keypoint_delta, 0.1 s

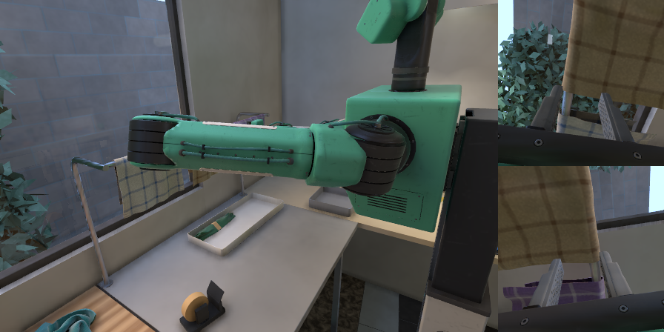R -64 254 1093, -81 3 58, -3 -100 1, 45. L -170 254 938, -81 3 58, 2 100 -2, 45. Base. Camera 730, -2 34 94, 100 5 0

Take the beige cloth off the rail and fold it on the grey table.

R494491504498495502501495500 L494490505499497500501496499 B500500500
